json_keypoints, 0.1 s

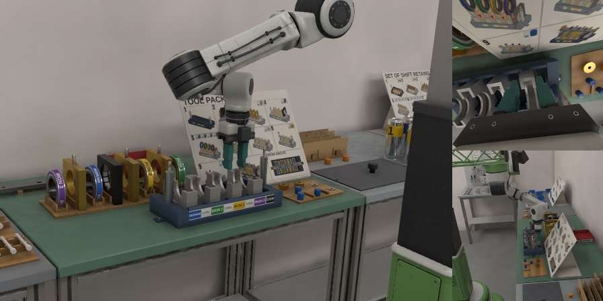R 570 63 104, 1 0 -100, 0 -100 0, 37. Base. Camera -753 1068 584, 78 -57 -26, -58 -81 5
{"arm": {"points": [569.6, 63.3, 223.7, 570.3, 91.6, 103.7, 570.4, 34.8, 103.7]}, "base": [0.0, 0.0, 0.000]}

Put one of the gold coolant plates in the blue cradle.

{"arm": {"points": [569.9, 63.3, 273.4, 570.5, 91.7, 153.4, 570.6, 34.9, 153.4]}, "base": [-0.1, 0.0, 0.000]}
